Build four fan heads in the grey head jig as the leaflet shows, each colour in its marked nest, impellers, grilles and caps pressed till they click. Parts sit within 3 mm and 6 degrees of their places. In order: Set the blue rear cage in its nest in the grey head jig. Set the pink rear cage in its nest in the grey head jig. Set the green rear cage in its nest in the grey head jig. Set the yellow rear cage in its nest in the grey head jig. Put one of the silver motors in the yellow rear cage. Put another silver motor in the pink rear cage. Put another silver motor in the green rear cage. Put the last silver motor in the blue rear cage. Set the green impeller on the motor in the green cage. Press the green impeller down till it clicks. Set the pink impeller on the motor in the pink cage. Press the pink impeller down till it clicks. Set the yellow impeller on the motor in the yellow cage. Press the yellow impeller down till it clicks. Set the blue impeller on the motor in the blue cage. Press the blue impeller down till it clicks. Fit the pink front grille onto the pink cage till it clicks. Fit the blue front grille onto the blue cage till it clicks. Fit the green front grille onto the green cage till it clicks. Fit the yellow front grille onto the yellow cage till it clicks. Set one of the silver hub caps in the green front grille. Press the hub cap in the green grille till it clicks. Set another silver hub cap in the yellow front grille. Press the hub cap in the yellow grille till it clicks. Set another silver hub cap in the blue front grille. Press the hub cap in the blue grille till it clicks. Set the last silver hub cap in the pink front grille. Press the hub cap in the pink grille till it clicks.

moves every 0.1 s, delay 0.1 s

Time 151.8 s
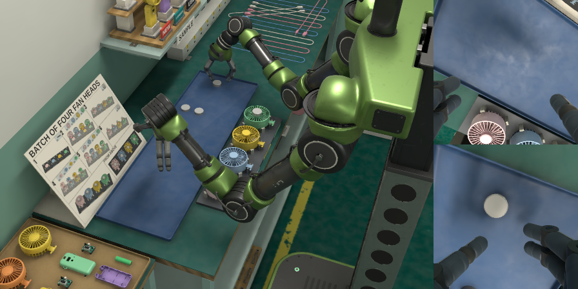C542 R504819701500600499600500506041t500470646i512528647m488528647e573788637 L462793562500600499493501600103t500561646i512441646m488441647e522792513

R492502516
R496500507
hold
hold
hold
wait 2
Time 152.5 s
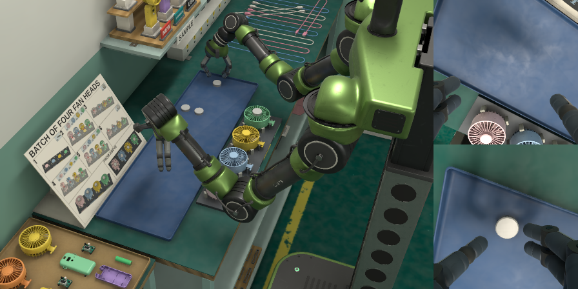C542 R501820705499600500600501507041t500470646i512528647m488528647e571785640 L462793562500600499493501600103t500561646i512441646m488441647e522792513

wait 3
R501511498
R501523498
R501530498500500499500
R501527499
R500518499
hold
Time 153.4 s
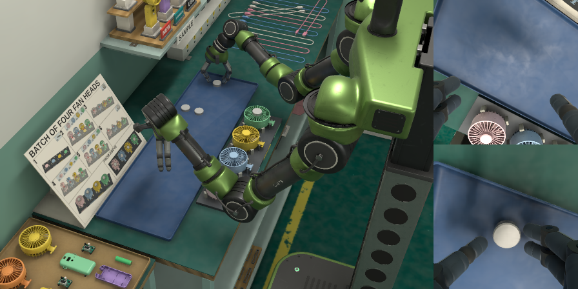C542 R502828705500600499600500507041t500470646i512528647m488528647e572786639 L462793562500600499493501600103t500561646i512441646m488441647e522792513

hold
hold
hold
Rt500504500i500495500m500496500
R501501499t500505500m500495500
hold
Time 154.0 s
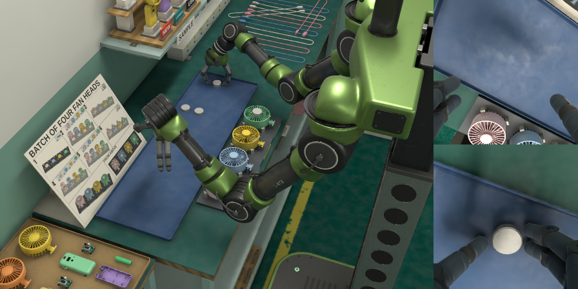C542 R501829705500600500600500506039t500472646i512529647m488527647e572786639 L462793562500600500493500600103t500561646i512441646m488441647e522792513

Rt500505500i500494500m500495500
Rt500505500m500495500
Rt500505500i500494500m500495500
Rt500500499i500493500m500499500
Ri500493499
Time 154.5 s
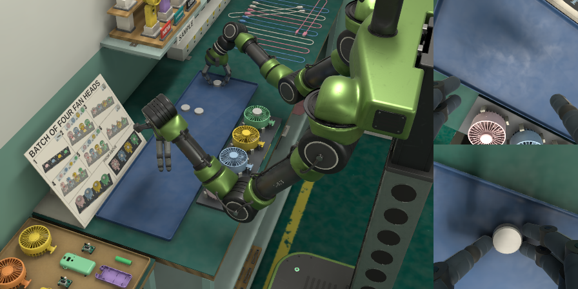C542 R502829705501600500600499506030t500477646i512526647m488522647e572786639 L462793562500600500493500600103t500561646i512441646m488441647e522792513

Ri500493499
Ri500493499
Rt500499501
hold
Ri500494500
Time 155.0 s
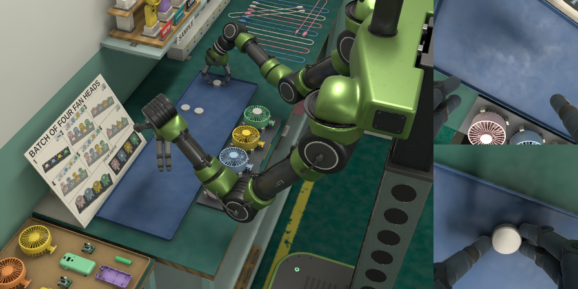C542 R502829705501600500600499506030t500475645i512523647m488522647e572786639 L462793562500600500493500600103t500561646i512441646m488441647e522792513

Rt500501500i500499500m500498500
Rt500504499i500496499m500496499
Rt500506498i500495498m500495498
R500500499
R500494498m500496499
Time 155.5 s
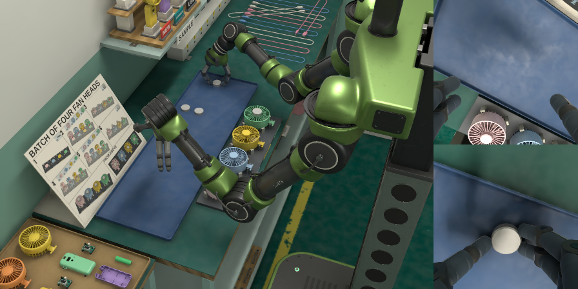C542 R502829705501600500600499506028t500476645i512522647m488520646e572786639 L462793562500600500493500600103t500561646i512441646m488441647e522792513

R501488496
R503482488500499501500
R507479477500498500500
R511480461500496500500
R515481446500495500500
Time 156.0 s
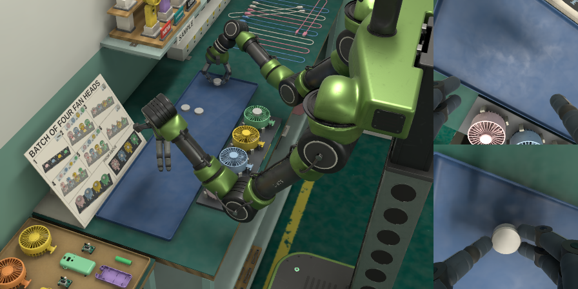C542 R503824700500600500600500508027t500476645i512522646m488521646e573789635 L462793562500600499493501600103t500561646i512441646m488441647e522792513

R519481431500494500500
R522480420500494500500
R524479413500493500500
R526479410499493499500
R526479410499493499500
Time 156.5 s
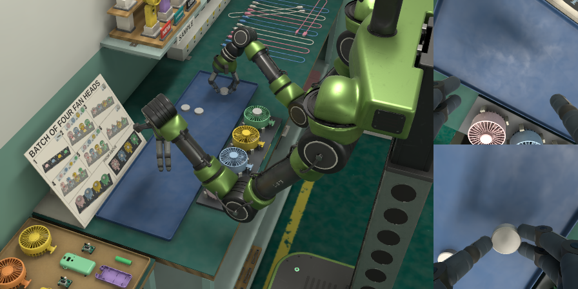C542 R511817671499600501599500517027t500476645i512522646m488521646e583800618 L462793562500600499493501600103t500561646i512441646m488441647e522792513

R526480410499493499500
R526483409499492499500
R526487408499492500500
R526490408499492500500
R526493410499493500500
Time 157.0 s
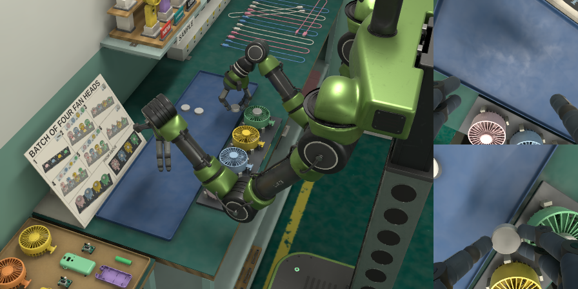C542 R520810636500600501596500526027t500476645i512522646m488521646e595806601 L462793562500600499493501600103t500561646i512441646m488441647e522792513

R523496423499494499500
R518499439499495499500
R512500461
R506500479499498500500
hold
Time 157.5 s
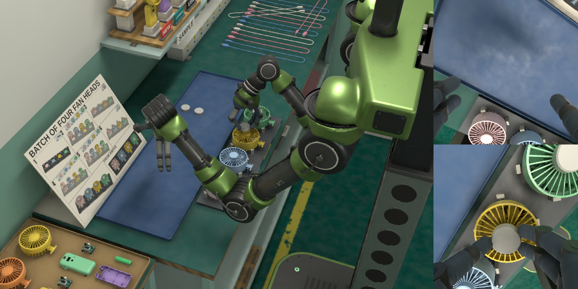C542 R527810614500600501595499532027t500476645i512522646m488521646e606807593 L462793562500600500493500600103t500561646i512441646m488441647e522792513

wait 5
R501500500
hold
hold
R502504500499500500500
R502507500
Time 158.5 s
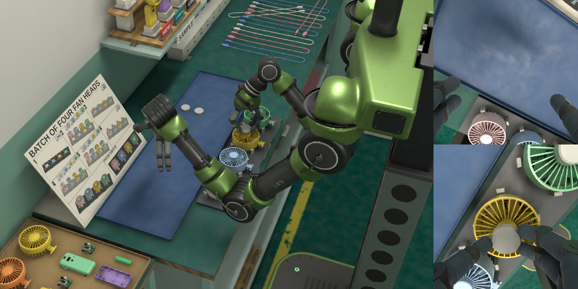C542 R527810613500600500595500533027t500476645i512522646m488521646e607807593 L462793562500600500493500600103t500561646i512441646m488441647e522792513

R502509500
R502509499
R501509499
R501509499
hold
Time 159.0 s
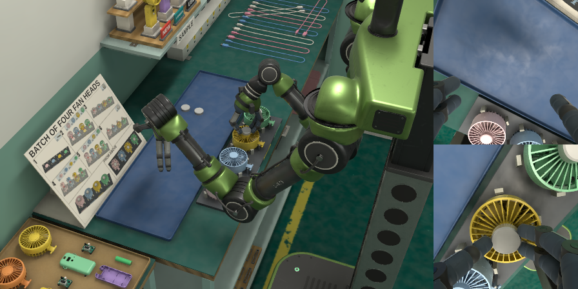C542 R527813613500600499595500533027t500476645i512522646m488521646e609807591 L462793562500600500493500600103t500561646i512441646m488441647e522792513

R501504500
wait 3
Rt500503500i500498500m500498500
R501501500t500500501i500500501m500499500
Rt500498500i500502500m500502500
Rt500497500i500503500m500503500
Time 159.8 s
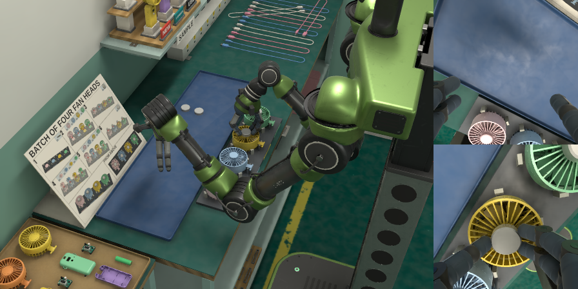C542 R527815613500600499595500533029t500475646i512523647m488521647e610807591 L462793562500600500493500600103t500561646i512441646m488441647e522792513

Rt500496500i500504500m500504500
R501498499t500496500i500506500m500506500
R501492499t500495500i500506500
R500486499t500497500i500506500m500504500
R494485498t500499500i500502500
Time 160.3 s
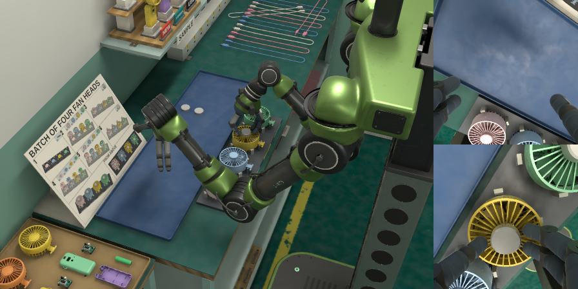C542 R527813613500600499595500533042t500469645i512529647m488528647e609807592 L462793562500600500493500600103t500561646i512441646m488441647e522792513

R487488496t500501500
R482495494i500499500
R481501494501500500500
R486507495
R492511497
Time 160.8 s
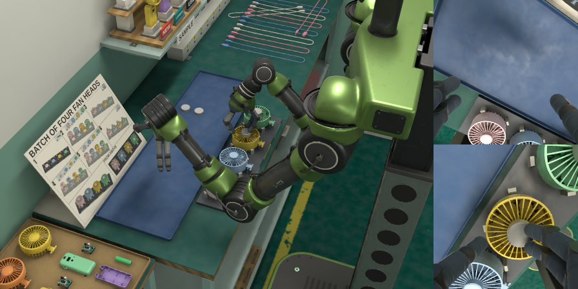C542 R521811612500600500594500533042t500470645i512529647m488529647e603807594 L462793562500600500493500600103t500561646i512441646m488441647e522792513

R497513498
R499515499i500498500
hold
R499514500i500497501m500497501
Ri500496501
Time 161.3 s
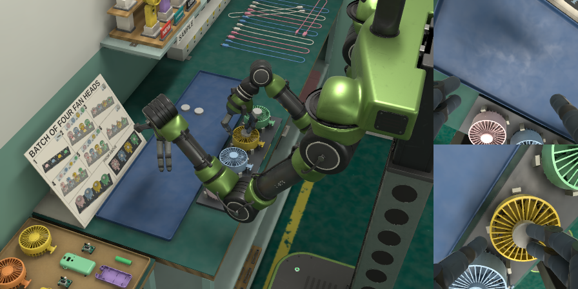C542 R521812611502600501595498533044t500470645i512531645m488531645e602807594 L462793562500600500493500600103t500561646i512441646m488441647e522791513

hold
Ri500495502m500496502
hold
R500512500i500494502m500495502
R500507500m500495502
R501501501i500494502m500495502
R498495505i500494502m500495502
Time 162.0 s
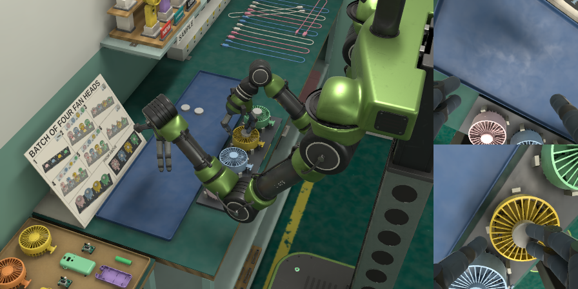C542 R521812611503600501595497533043t500470645i512530647m488530646e602807594 L462793562500600500493500600103t500561646i512441646m488441647e522792513

R493490511i500494501
R485490522i500494500
R477491533i500499499m500501499
R466500548i500503499
R456509561i500504499m500503499
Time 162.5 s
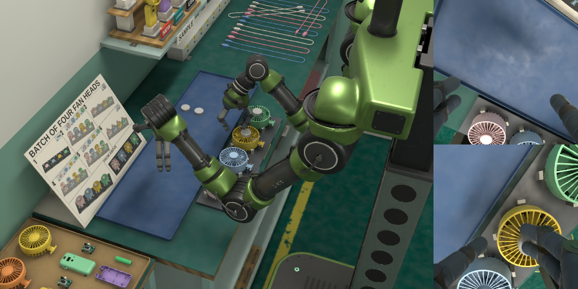C542 R516809618501600500594499533038t500470645i512525648m488526648e594806598 L462793562500600500493500600103t500561646i512441646m488441647e522792513

R450516569
R447519573
R447519574
R448519572
R455516562
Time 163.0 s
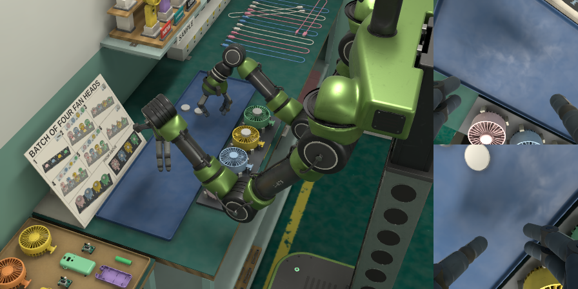C542 R496816645501600499594499533041t500470645i512528647m488529647e576799612 L462793562500600500493500600103t500561646i512441646m488441647e522792513

R465513549
R478508531
hold
hold
hold
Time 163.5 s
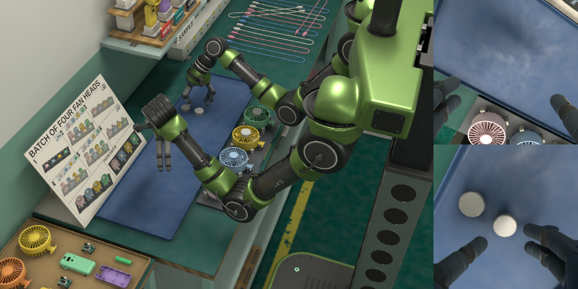C542 R485820660501600499594500533041t500470645i512528647m488529647e568794620 L462793562500600500493500600103t500561646i512441646m488441647e522792513

R500499500
hold
R500502500
R500512499
R500523499
R500528499
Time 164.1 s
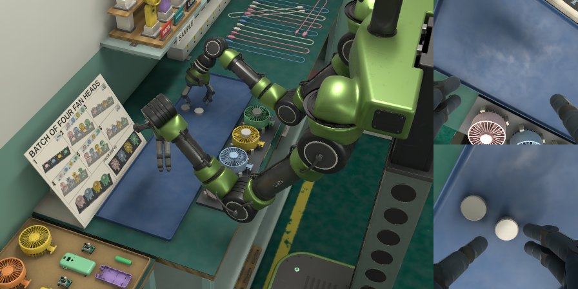C542 R484822661500600500595500533041t500470645i512528647m488529647e569794619 L462793562500600500493500600103t500561646i512441646m488441647e522792513

R501526499
R501517499
hold
hold
hold
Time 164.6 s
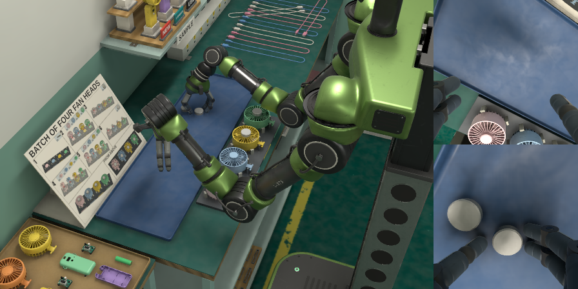C542 R484829661500600500595500533041t500470645i512528647m488529647e570795619 L462793562500600500493500600103t500561646i512441646m488441647e522792513

Ri500501500
hold
Rt500504500i500496500m500496500
Rt500505500i500495500m500495500
hold
Rt500505500i500495500m500494500
Rt500505500i500495500
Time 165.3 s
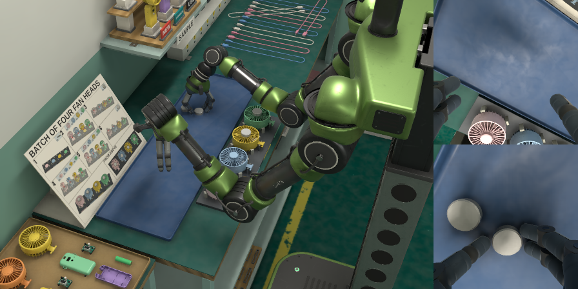C542 R484829661500600500594500533034t500475645i512524647m488528647e570795619 L462793562500600500493500600103t500561646i512441646m488441647e522792513

Rt500505500i500495500
Rt500501500i500499500m500494500
hold
Rt500499500m500494500
Rm500493500
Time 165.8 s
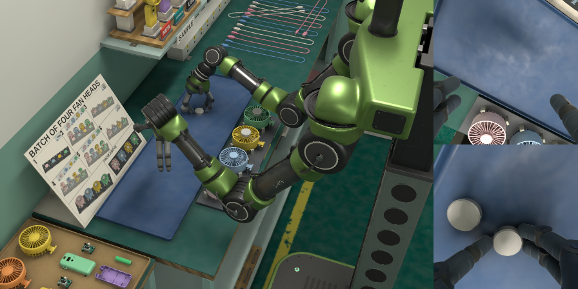C542 R484829661500600500594500533031t500476646i512522647m488526647e570795619 L462793562500600500493500600103t500561646i512441646m488441647e522792513

hold
Rm500493499
Rm500492499
hold
hold
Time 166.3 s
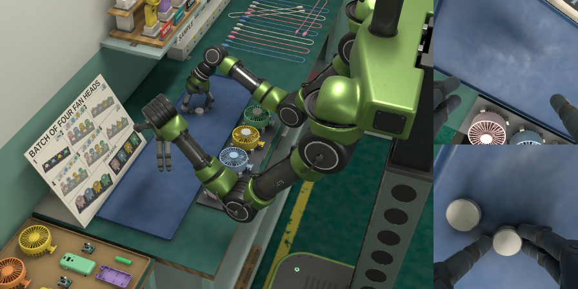C542 R485829661501600500594499533030t500476646i512522647m488524647e570795619 L462793562500600500493500600103t500561646i512441646m488441647e522792513

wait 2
Rt500503499i500497499m500496499
Rt500506498i500495498m500493498
hold
R500501499
R500496498i500496499m500494499
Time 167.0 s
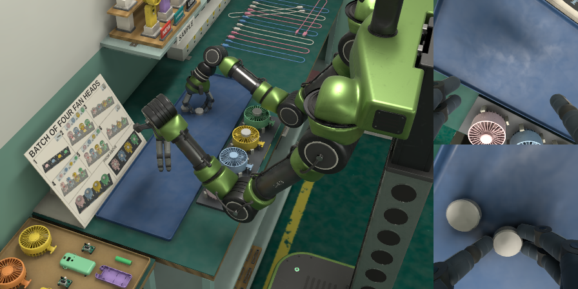C542 R484829661501600500594499533028t500478645i512521646m488524647e570795619 L462793562500600500493500600103t500561646i512441646m488441647e522792513

R501489496
R507482483500499501500
R514476468500497501500
R522475448500495500500
R527476434500494500500
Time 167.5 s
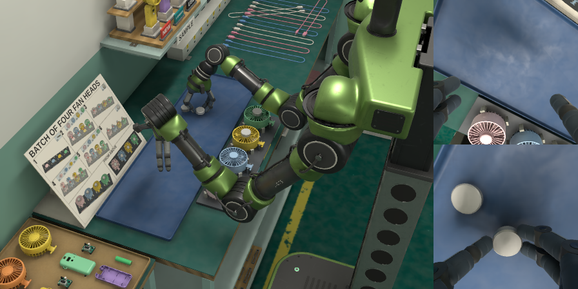C542 R487823653500600500594500535027t500477645i512521646m488523647e572797615 L462793562500600500493501600103t500561646i512441646m488441647e522792513

R531477425500493500500
R533478421499492500500
R533478420499492499500
R534479420499492499500
R534481420499492499500
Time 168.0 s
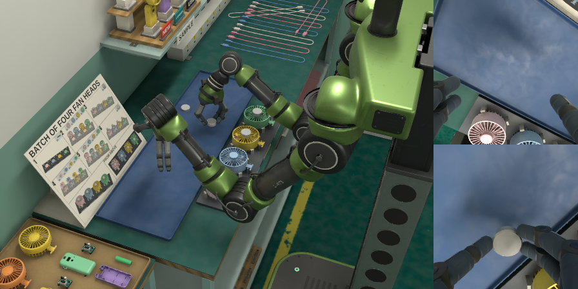C542 R499815624499600500590500544027t500477645i512521646m488523647e584803602 L462793562500600500493501600103t500561646i512441646m488441647e522792513

R534483419499492499500
R534486418499492500500
R534490420499492500500
R530494431499493500500
R524498445499494499500
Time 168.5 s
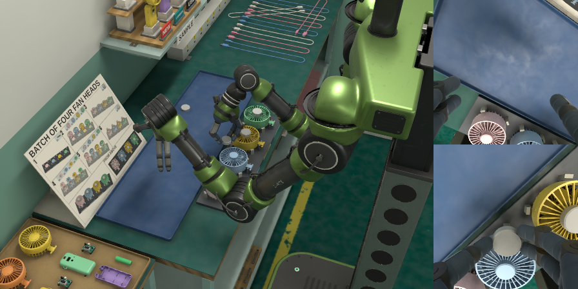C542 R512810594499600500585500553027t500477645i512521646m488523647e596806594 L462793562500600500493500600103t500561646i512441646m488441647e522792513

R515499465
R508500481
hold
R501500497500500500500
R501500499
